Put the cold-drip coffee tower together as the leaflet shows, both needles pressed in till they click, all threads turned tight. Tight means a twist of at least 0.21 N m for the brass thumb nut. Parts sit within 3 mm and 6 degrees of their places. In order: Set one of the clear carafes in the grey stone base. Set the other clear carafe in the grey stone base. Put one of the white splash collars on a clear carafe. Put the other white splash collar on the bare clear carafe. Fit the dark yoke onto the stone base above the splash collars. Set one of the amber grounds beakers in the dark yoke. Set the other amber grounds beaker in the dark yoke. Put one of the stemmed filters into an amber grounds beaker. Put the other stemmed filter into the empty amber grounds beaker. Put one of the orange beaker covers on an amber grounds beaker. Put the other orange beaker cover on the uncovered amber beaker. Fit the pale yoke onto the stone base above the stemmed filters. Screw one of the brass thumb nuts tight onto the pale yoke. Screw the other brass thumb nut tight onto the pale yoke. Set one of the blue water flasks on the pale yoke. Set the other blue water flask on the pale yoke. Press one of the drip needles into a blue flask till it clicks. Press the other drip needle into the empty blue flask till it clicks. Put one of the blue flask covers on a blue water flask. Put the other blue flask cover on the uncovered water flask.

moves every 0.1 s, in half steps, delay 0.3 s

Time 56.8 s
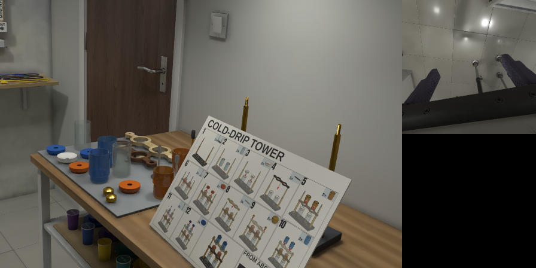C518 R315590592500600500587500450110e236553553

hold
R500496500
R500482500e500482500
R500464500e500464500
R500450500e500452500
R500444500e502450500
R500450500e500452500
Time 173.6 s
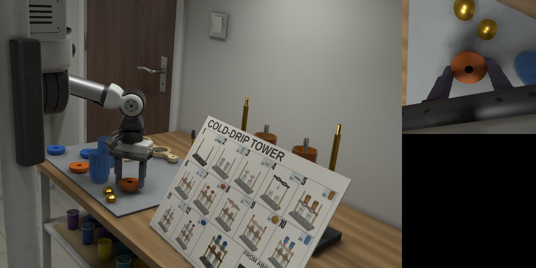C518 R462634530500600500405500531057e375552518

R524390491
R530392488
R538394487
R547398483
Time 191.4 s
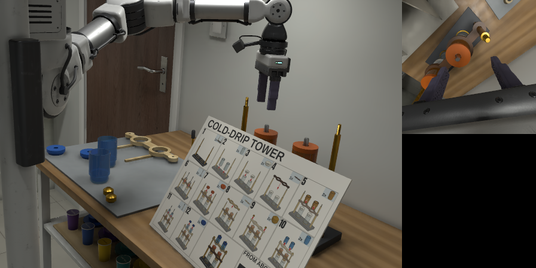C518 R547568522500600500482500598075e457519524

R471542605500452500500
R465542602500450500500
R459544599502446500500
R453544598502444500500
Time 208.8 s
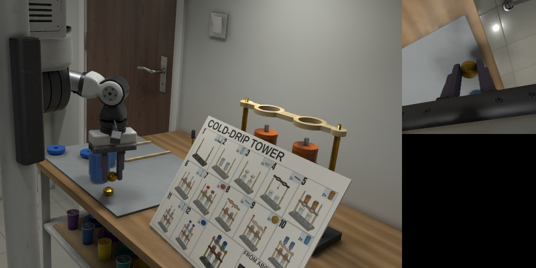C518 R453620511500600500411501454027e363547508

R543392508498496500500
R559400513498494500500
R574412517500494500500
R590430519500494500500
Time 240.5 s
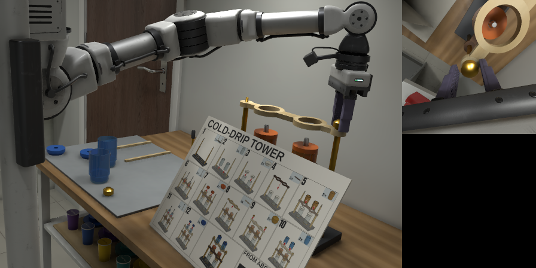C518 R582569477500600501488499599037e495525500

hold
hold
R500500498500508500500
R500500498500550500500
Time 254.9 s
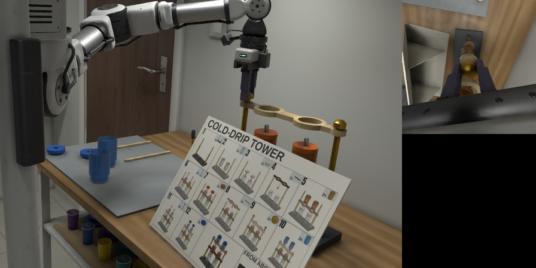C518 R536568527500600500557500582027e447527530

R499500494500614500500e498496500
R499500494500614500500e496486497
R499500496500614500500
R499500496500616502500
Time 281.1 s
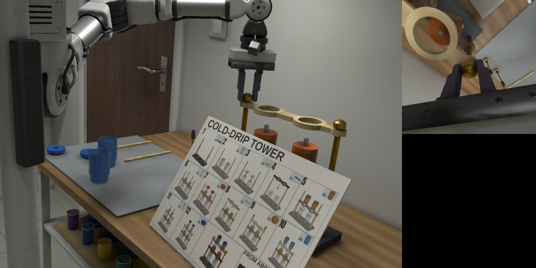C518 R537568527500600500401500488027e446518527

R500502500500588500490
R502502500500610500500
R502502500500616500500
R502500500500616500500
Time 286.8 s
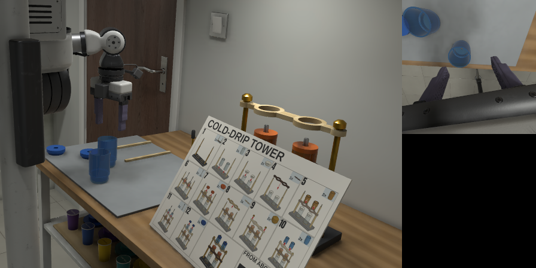C518 R444599542500600500583500444075e361549506

hold
hold
hold
R502514500
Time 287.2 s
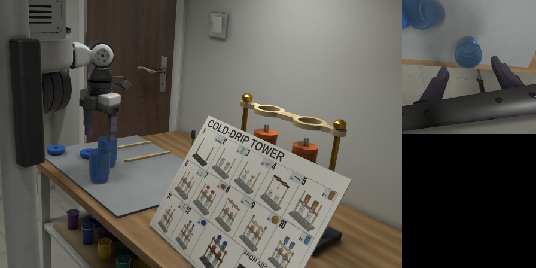C518 R439607542500600500583500445075e357553501

R502532502
R502546502498498500500
R502554502
R502554500
R502548500
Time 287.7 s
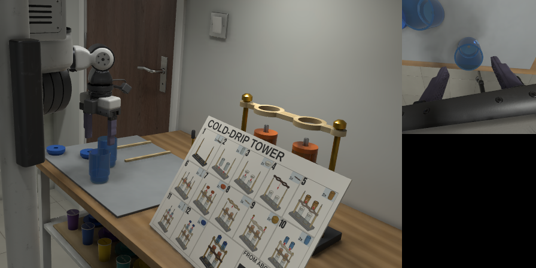C518 R439610543500600500583500445075e357554502

R500536500
R500524500
R500512500
R500504500
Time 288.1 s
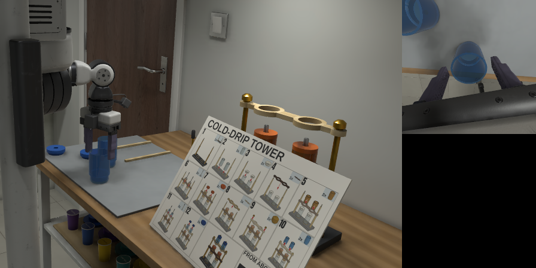C518 R439620543500600499584500446075e358559502

hold
R500500500500500500476
R500500500
hold
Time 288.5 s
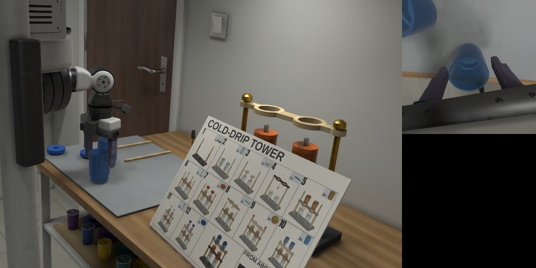C518 R439624543500600500584500446075e358561501

hold
hold
hold
hold
hold
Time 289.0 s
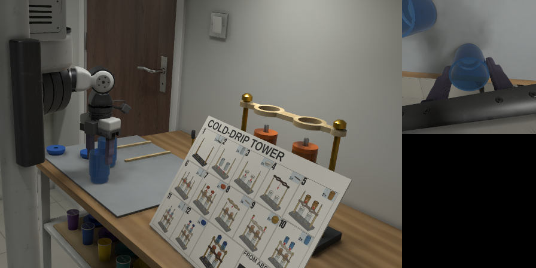C518 R439624543500600500584500446058e358561501

R500484500500500500490
R500462500e498490500
R502434498
R507412497500498500500
R513396496
R519390493500496500500
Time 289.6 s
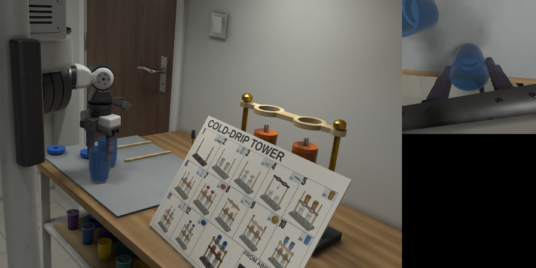C518 R439620543500600500584500446058e358559501

R528390488
R537394485500496500500
R545402482500496500500e531414521
R551410481500496500500e538410520
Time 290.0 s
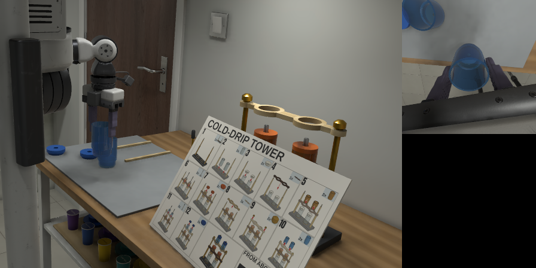C518 R441600542500600500585500447058e359549504

R560418476500494500500e545426525
R567426473498494500500e552448532
R575432471498494500500e562446533
R586438468500494500500
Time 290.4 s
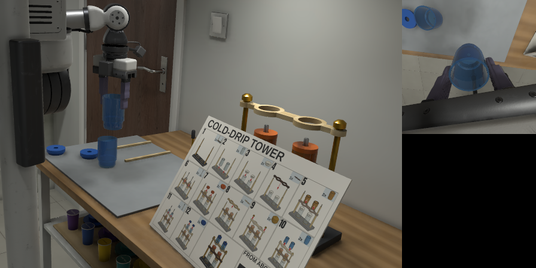C518 R450579539500600500586500450058e365533508

R594444465
R599452462500496500500e587468541
R603462460500494498500e593476540
R603470460500494498500e597470530
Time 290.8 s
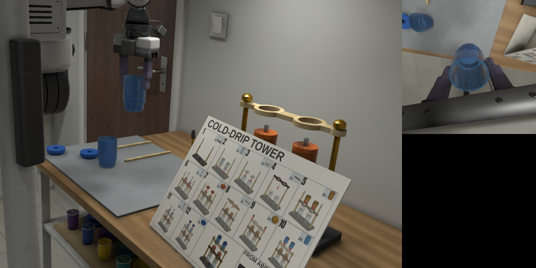C518 R465565532500600500589500454058e378521515

R605474461500494500500
R605476459500494500500
R607478459500496498500e607482518
R607478459500496498500e607490514
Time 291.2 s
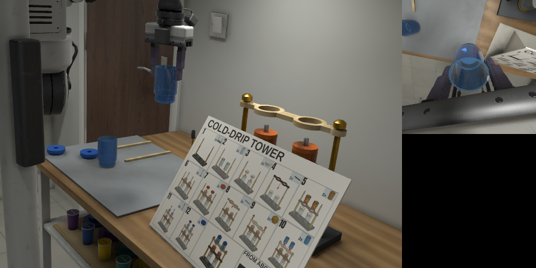C518 R486556524500600500590500457058e397514522

R607478459500496498500e614502511
R605478459500496500500e617508505
R605480461500496500500e614502494
R607478461500494498500
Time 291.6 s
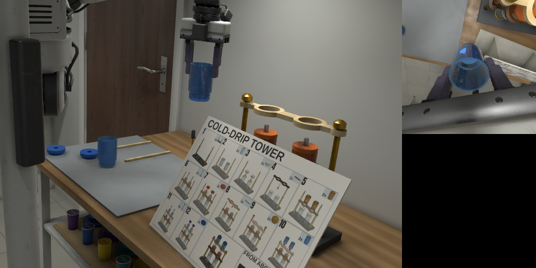C518 R508552515500600500592500460058e419510525

R607476459
R607478459500496498500
R607480459
R607484461500496498500
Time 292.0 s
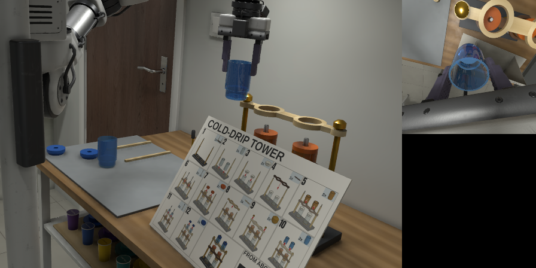C518 R530547507499600500593501464058e443509524

R603494462
R594506465500496498500
R572520474
R549530483
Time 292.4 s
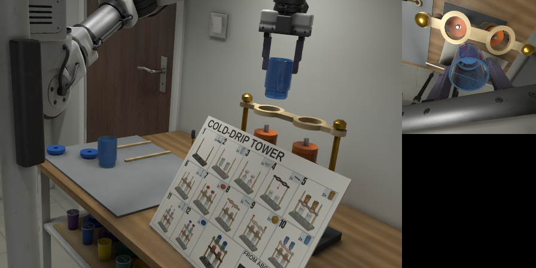C518 R552543498499600500594501466058e466508515

R525536494500498498500
R512536498
R504524501
hold
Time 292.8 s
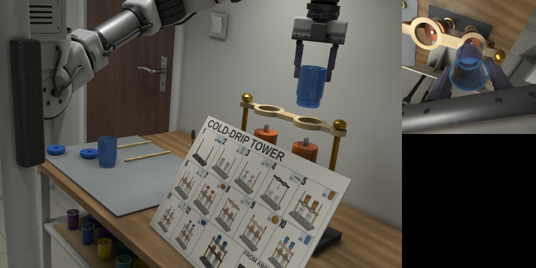C518 R567546492500600500595500468058e481511507

hold
hold
R500508502
R500518502
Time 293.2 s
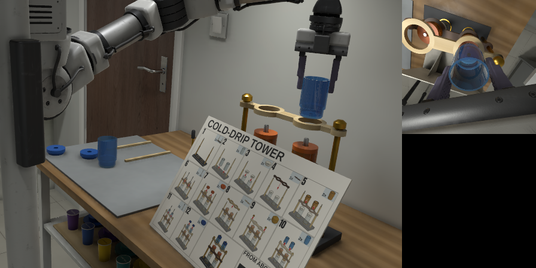C518 R569551491500600500595500469058e481513507

R500522500
R500520500
hold
R500504500
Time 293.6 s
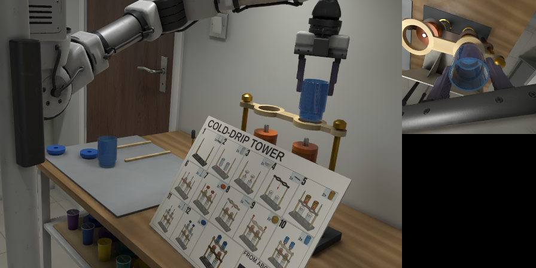C518 R569554491500600500595500469058e481514508

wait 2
R500504500
R500510500
R500514500
R500514498
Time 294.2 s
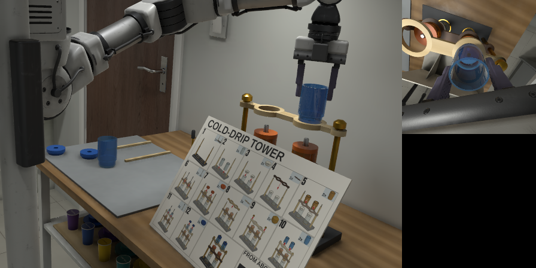C518 R569556491500600500595500469058e481515509

R498514498
R498514500500500500517
R500508500
hold
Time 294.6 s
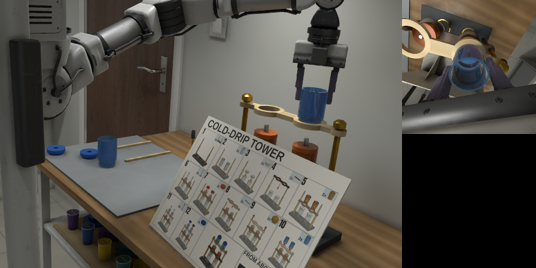C518 R569558491500600500595500469058e481516509

hold
hold
hold
R500496500
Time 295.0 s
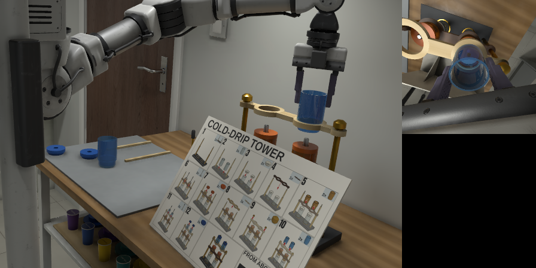C518 R569560491500600500595500469061e481517510

R500482500
R500464500
R495442503
R489432506
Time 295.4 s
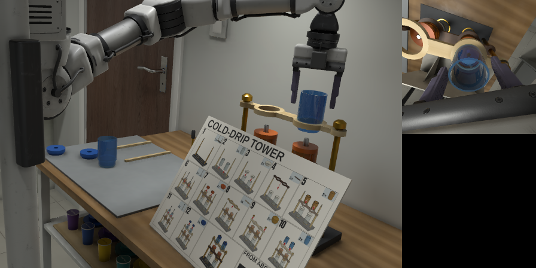C518 R569560491500600500595500469075e481517510

R474442514
R456462526
R431484542
R414498552
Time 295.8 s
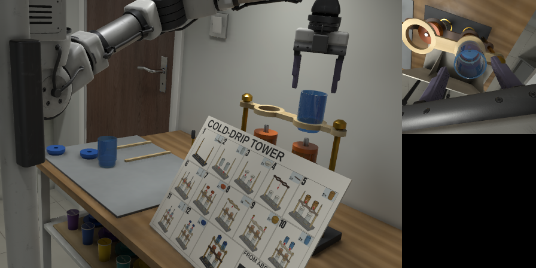C518 R568550492500600500595500469075e481512508

R404512559e402492550
R402520560500500502500e398498546
R400524560
R400526560
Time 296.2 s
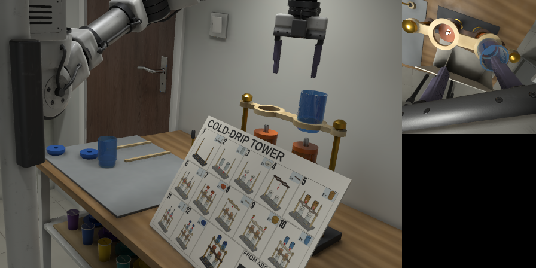C518 R555545500501600500595499469075e468510515

R400526560
R400526560
R402526560
R402528560
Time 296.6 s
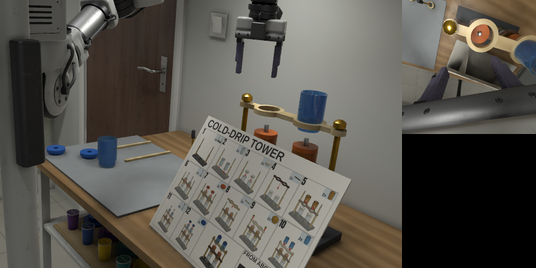C518 R535549512500600500595500469075e447510524

R402526560
R403526559
R403526559e406518492
R402526560e409522489
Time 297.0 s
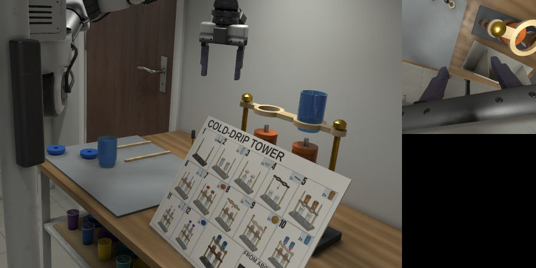C518 R515555525500600500595500469075e425515528

R400526560e413524485
R400526560
R403526559502498500500
R403526559
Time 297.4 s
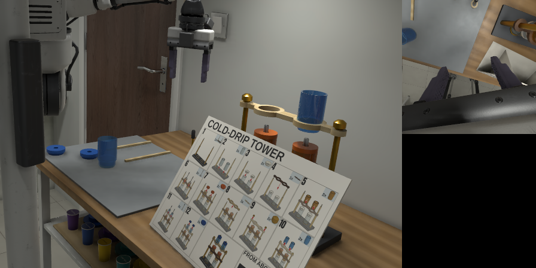C518 R495560537500600500595500469075e406520527

R402526560e433520472
R402526560500500502500e440496465
R404532559e445494464
R407540555
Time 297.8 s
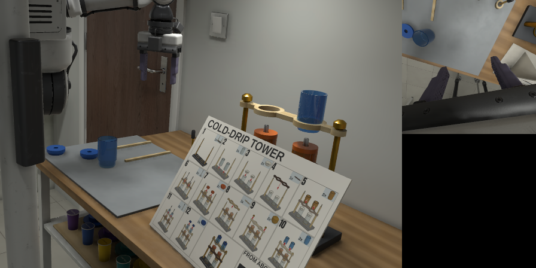C518 R475565550501600500595499469075e389526523

R414558552
R424572548
R438588539
R451598531
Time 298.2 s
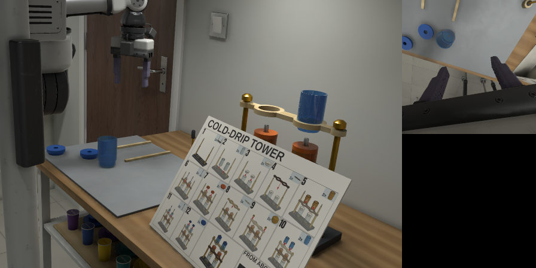C518 R455572562500600500595500469075e377527516

R469602520
R482596512
R493576505
R498550502
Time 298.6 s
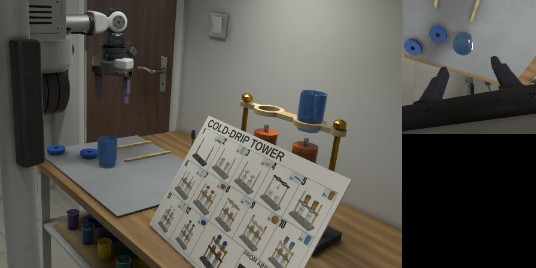C518 R441590571500600499595500469075e370537514

R500524500
R500508500
hold
hold
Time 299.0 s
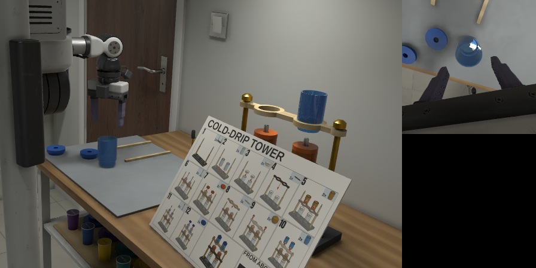C518 R439606572500600500595500469075e369545514

R500514502
R500532502
R502548502
R502554502500498498500
R500554500
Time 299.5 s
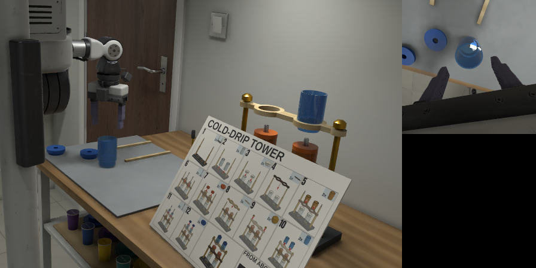C518 R439608572500600500595500469075e369546514

R498548500
R500538500
R500526502
R500514500
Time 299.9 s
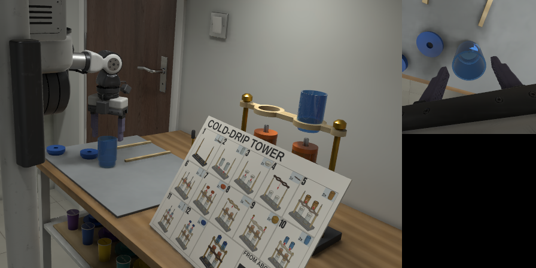C518 R439618573500600500595500470075e369552514

hold
hold
R500498500502500500476
hold
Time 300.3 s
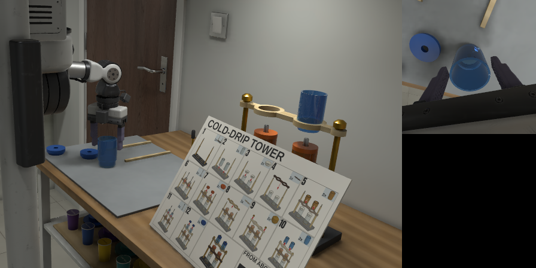C518 R439624573500600500595500470075e369555514

R500500500
hold
hold
hold
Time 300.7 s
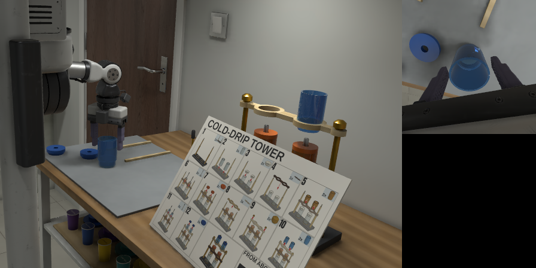C518 R439624573500600501595500470075e369554514

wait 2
R500484500500500500490
R502464500
R504436499
R509416495
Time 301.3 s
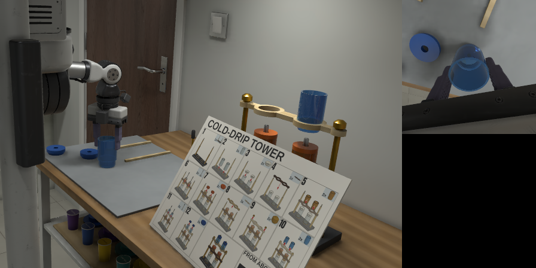C518 R439624573500600501595500470058e369554514

R518400490
R529396484498502500500
R542398478
R553404471
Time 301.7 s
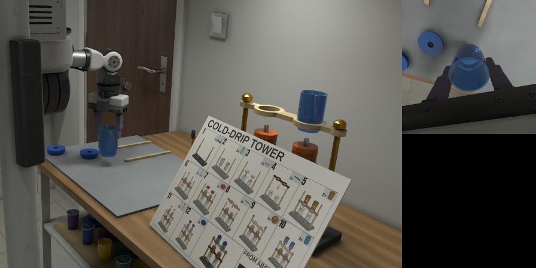C518 R440613572500600501595500470058e369548514

R564414465
R575424460
R581436457
R586444454
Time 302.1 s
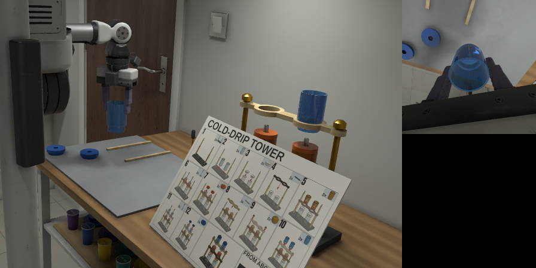C518 R448592568501600500595500469058e373537515

R590448452
R592450453
R590450452
R590450452500500500500
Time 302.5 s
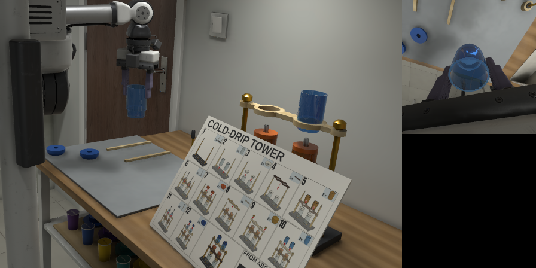C518 R464578559500600500595500469058e382529520

R590450452
R590452452
R592450453
R592450453
